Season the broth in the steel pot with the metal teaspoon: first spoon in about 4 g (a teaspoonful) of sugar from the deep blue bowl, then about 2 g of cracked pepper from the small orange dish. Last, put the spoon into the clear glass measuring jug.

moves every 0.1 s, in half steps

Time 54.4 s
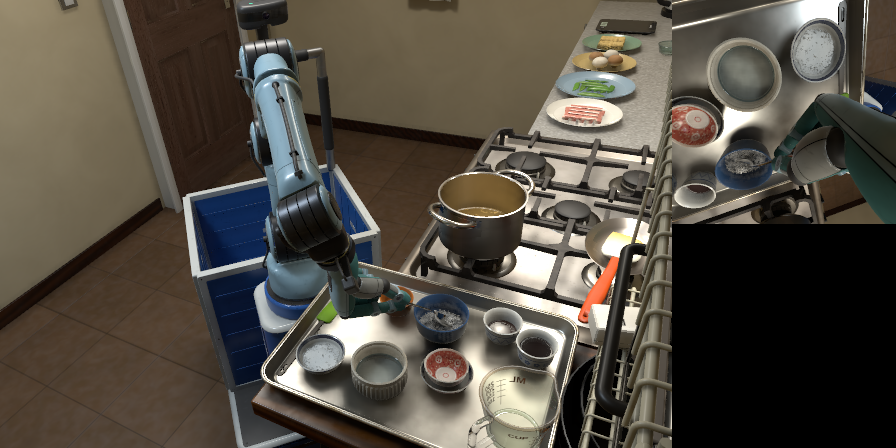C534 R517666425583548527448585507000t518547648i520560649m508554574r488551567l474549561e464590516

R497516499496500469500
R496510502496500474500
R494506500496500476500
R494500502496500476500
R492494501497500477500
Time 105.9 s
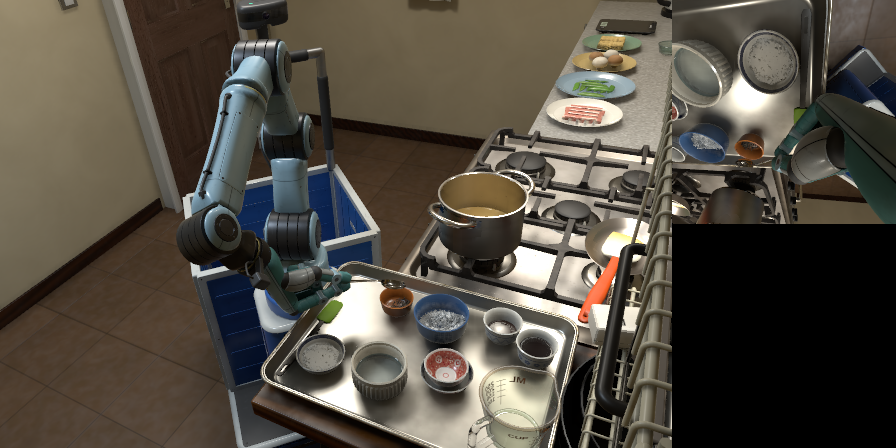C534 R493662437591520536479598499000t518548648i520561649m508553574r488551567l474549561e459592524

R503490503
R509478507500498500500
R521456515501496502500
R531434522501494502500e506498530
R539416527501494502500
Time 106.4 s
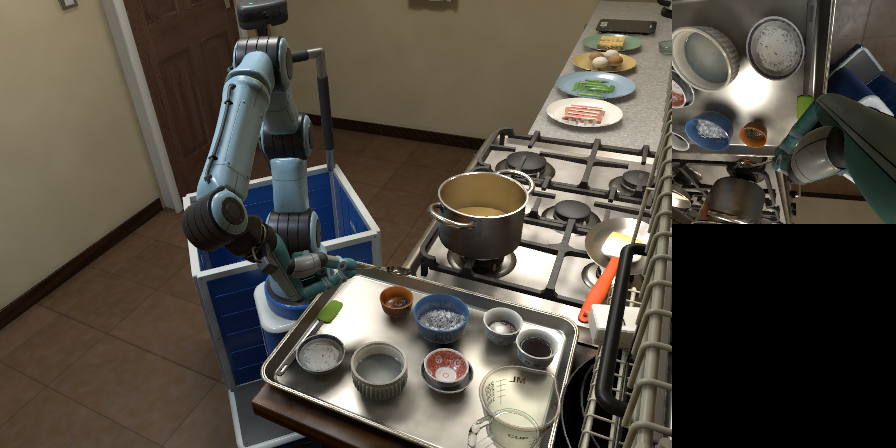C534 R497655439590521538478597499000t518548648i520561649m508553574r488551567l474549561e460591527

R543404532501492502500
R547402535501492502500
R550400538499492503500
R558410541499492503500
R569422547500490504500
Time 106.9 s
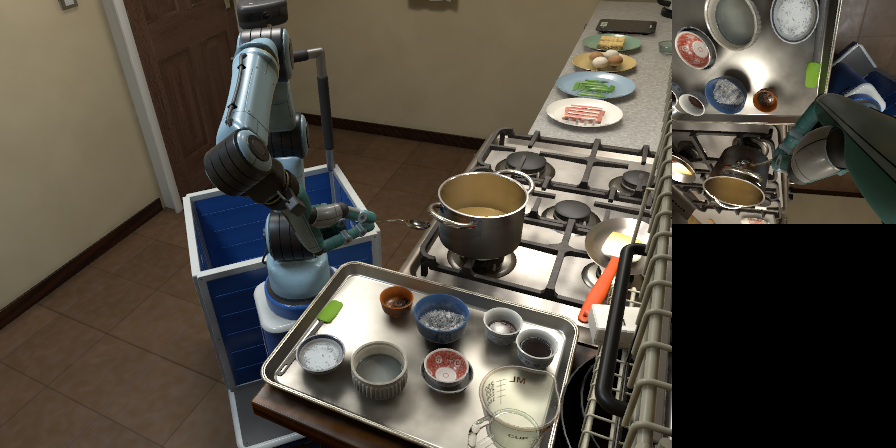C534 R507635447587524543475597497000t518548648i520561649m508553574r488551567l474549561e460590535

R579444554500490504500
R585464560500490504500
R589480565500490504500
R591490564500490504500
R591494564498490505500
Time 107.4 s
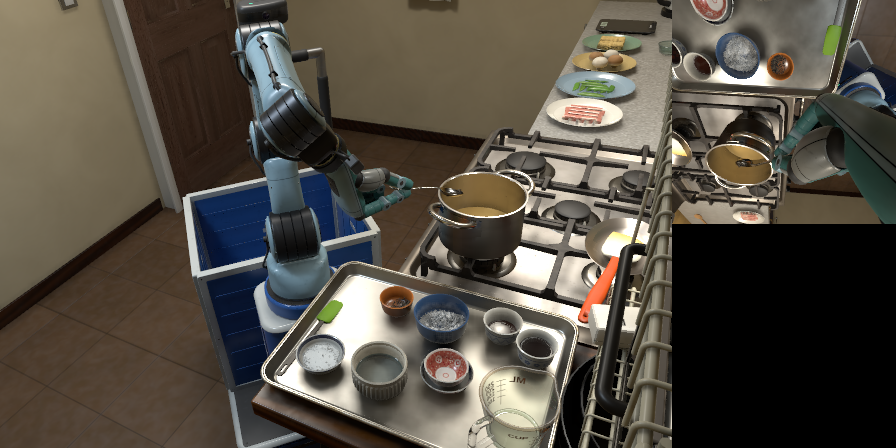C534 R525629459583527549472596495000t518548648i520561649m508553574r488551567l474549561e459589542

R586496557494490507500
R569494541485486506500
R548492521474480506500
R530492505466476506500
R521490498461474505500
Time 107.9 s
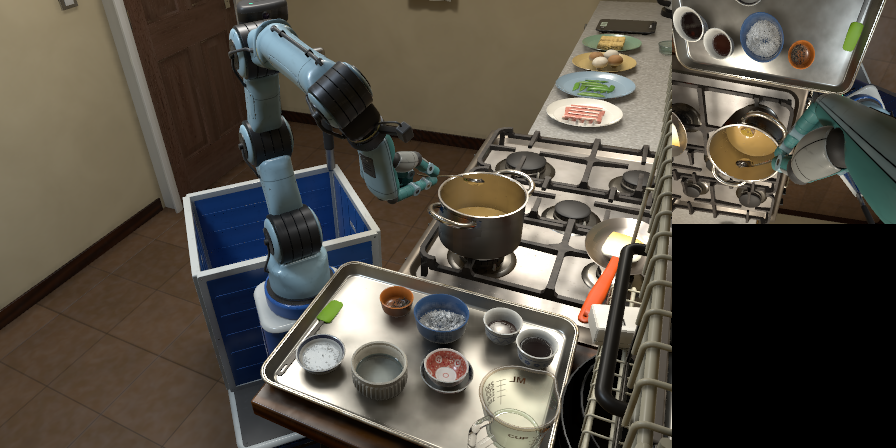C534 R536628466575539554469592477000t518548648i520561649m508553574r488551567l474549561e456588544

R517490495459474506500
R516490496458474504500
R516490496458474504500
R515490500458476504500
R516488502459476506500
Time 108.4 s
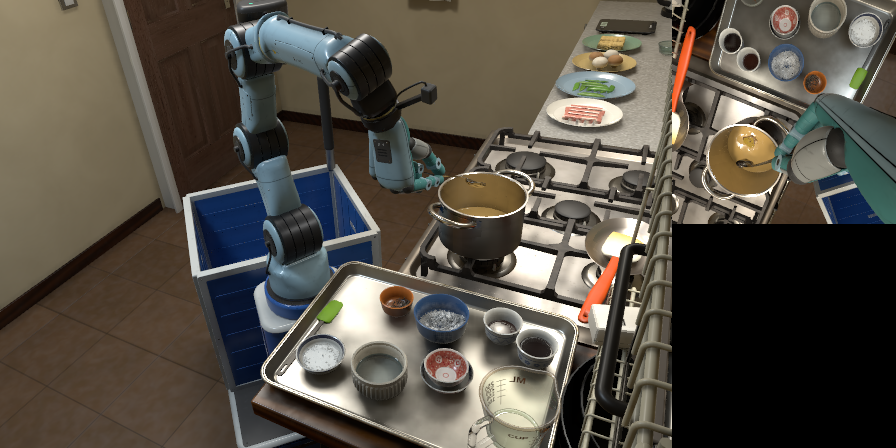C534 R539627465563557553473580447000t518548648i520561649m508553574r488551567l474549561e453589546

R517488504459476506500
R517488504459474506500
R518488506458474504500
R516490508460474503500t505527489i505473488
R517490510460474503500
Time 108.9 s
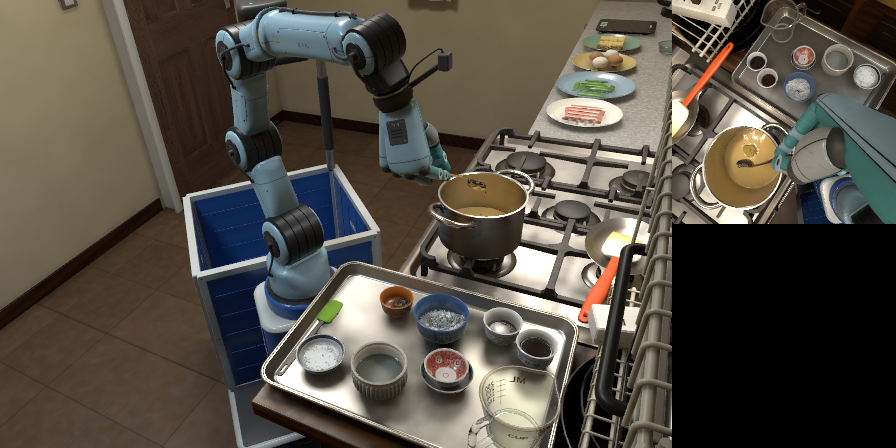C534 R541626466552572546481562424000t518548648i520561650m508553574r488551567l474549561e448589549

R515490511459476506500
R515492511459476506500
R516492513458476504500
R517492515458474504500
R516492517458474504500e459520510
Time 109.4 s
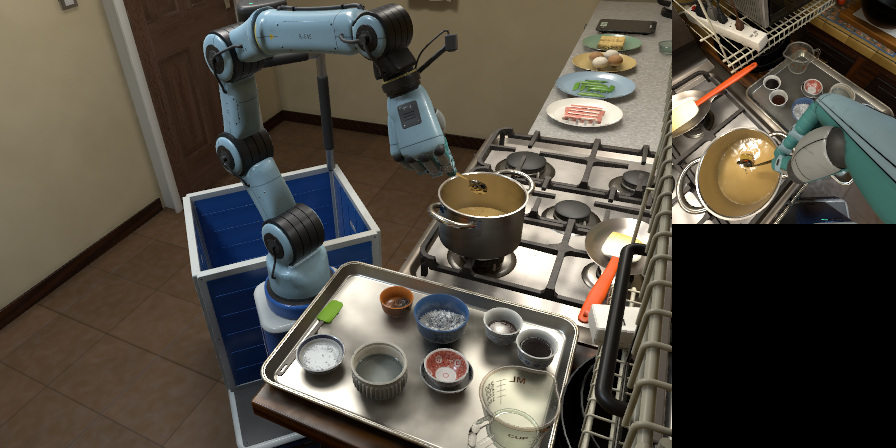C534 R545625468541586530496534406000t518547648i520560649m508553574r488551567l474549561e441591552

R515494520461474505500
R511496517467478503500
R510498513473484503500
R506498508483490501500
hold
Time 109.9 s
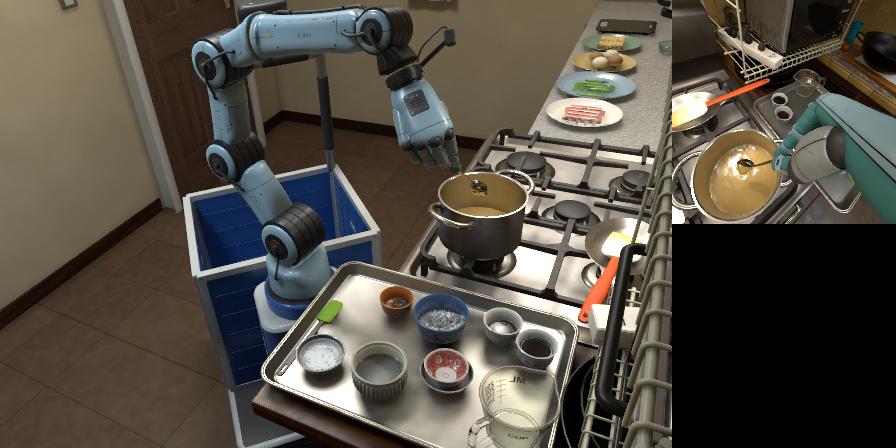C534 R546625470536592517508515401000t518547648i520560649m508553574r488551567l474549561e434594553

hold
hold
hold
hold
Rt506528488
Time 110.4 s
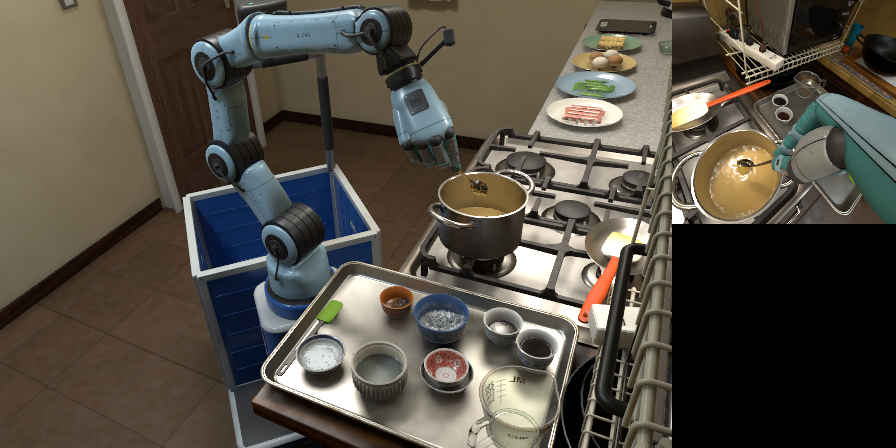C534 R547624470536592516509514401000t518547648i520560649m508553574r488551567l474549561e434594553

hold
hold
hold
hold
hold
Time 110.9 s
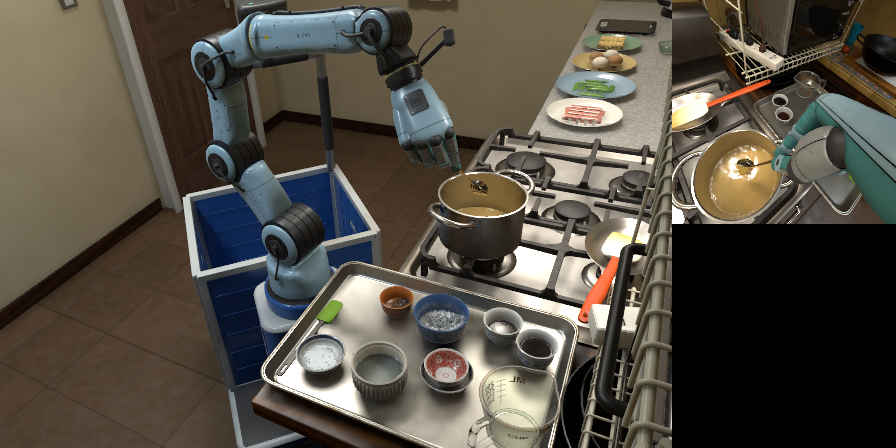C534 R547624470536592516509514401000t518547648i520560649m508553574r488551567l474549561e434594553

hold
hold
hold
hold
hold
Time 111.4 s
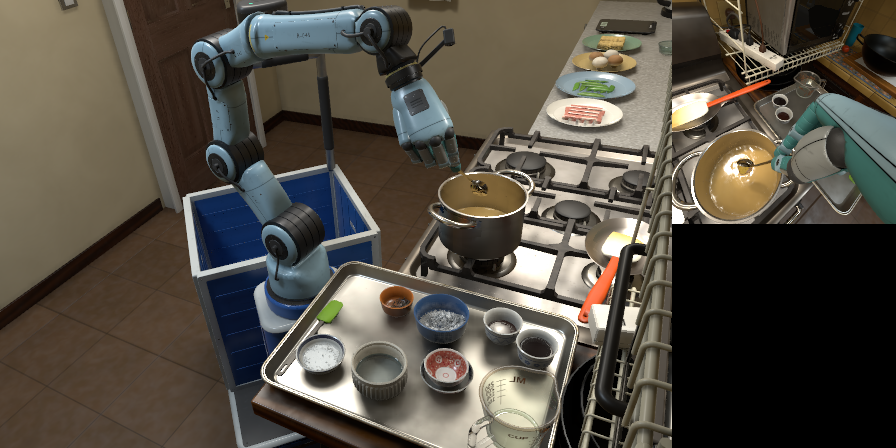C534 R547624470536592516509514401000t518547648i520560649m508553574r488551567l474549561e434594553

hold
hold
hold
hold
hold
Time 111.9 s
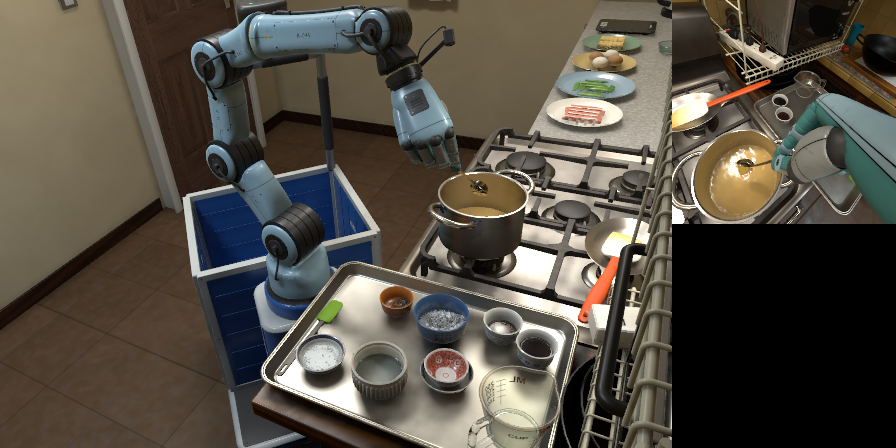C534 R547624470536592516509514401000t518547648i520560649m508553574r488551567l474549561e434594553

hold
hold
hold
hold
hold
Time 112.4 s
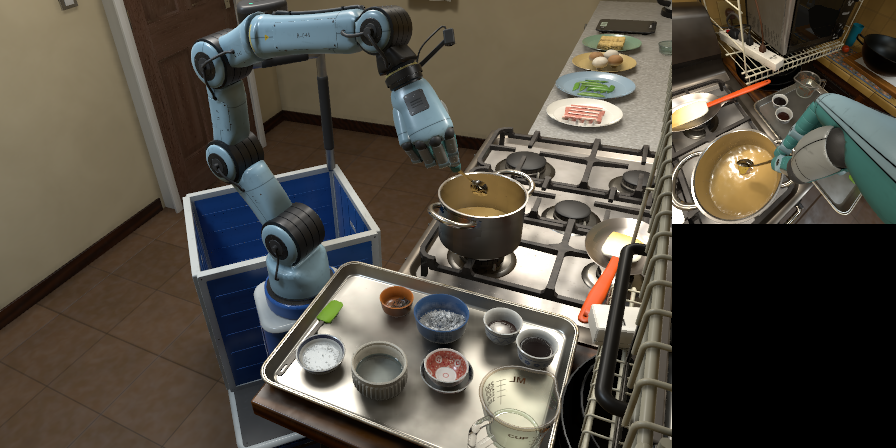C534 R547624470536592516509514401000t518547648i520560649m508553574r488551567l474549561e434594553

hold
hold
hold
hold
hold
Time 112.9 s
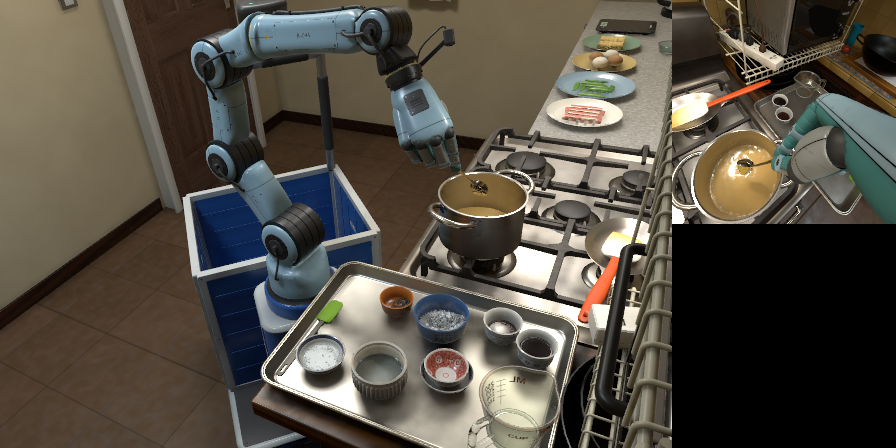C534 R547624470536592516509514401000t518547648i520560649m508553574r488551567l474549561e434594553

hold
hold
hold
hold
hold
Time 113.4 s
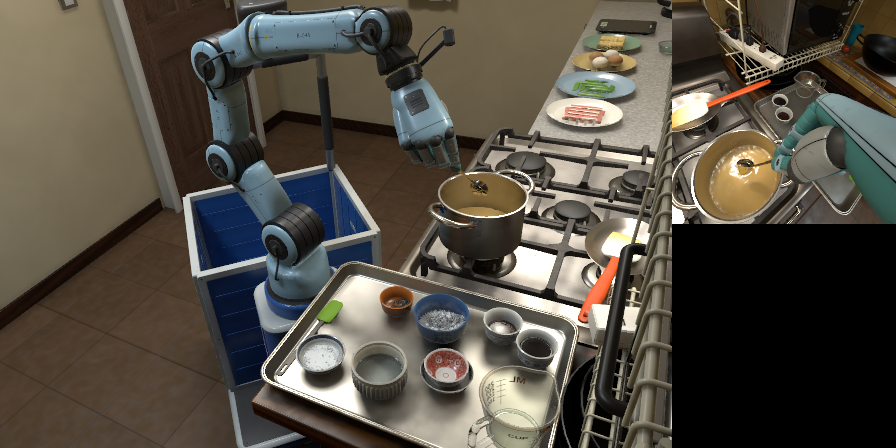C534 R547624470536592516509514401000t518547648i520560649m508553574r488551567l474549561e434594553

hold
hold
hold
hold
hold
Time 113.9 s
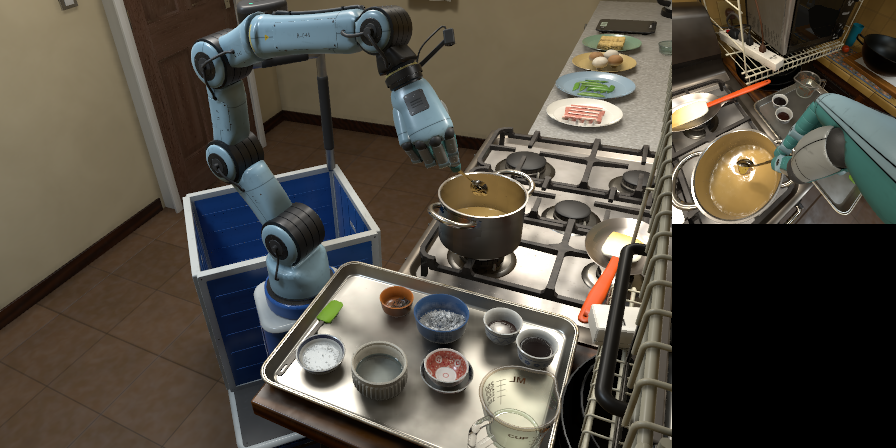C534 R547624470536592516509514401000t518547648i520560649m508553574r488551567l474549561e434594553

hold
hold
hold
hold
hold
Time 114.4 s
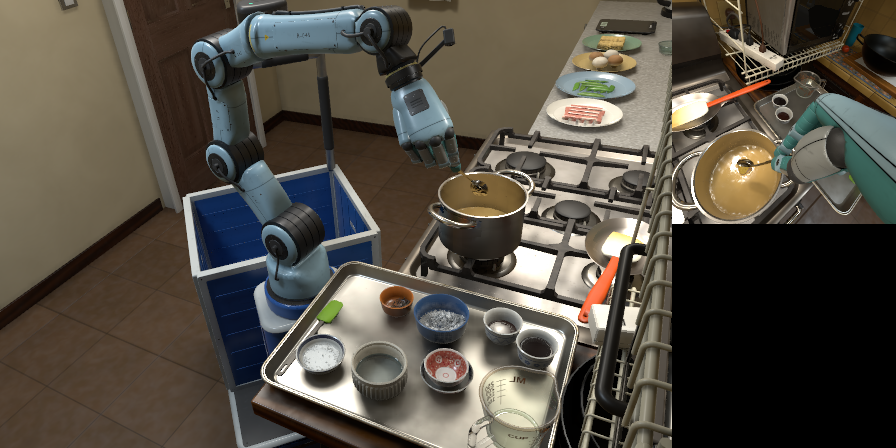C534 R547624470536592516509514401000t518547648i520560649m508553574r488551567l474549561e434594553

hold
hold
hold
hold
hold
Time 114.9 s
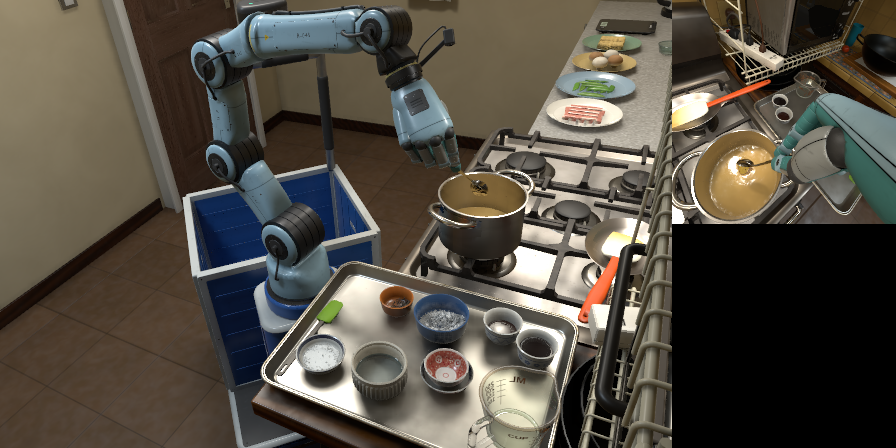C534 R547624470536592516509514401000t518547648i520560649m508553574r488551567l474549561e434594553

hold
hold
hold
hold
hold
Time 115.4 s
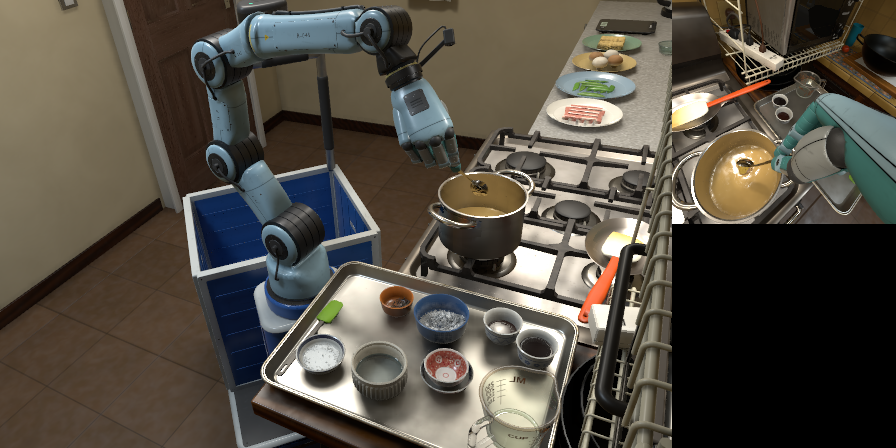C534 R547624470536592516509514401000t518547648i520560649m508553574r488551567l474549561e434594553

hold
hold
hold
Rt507529487i505475488
R497498499501502502500
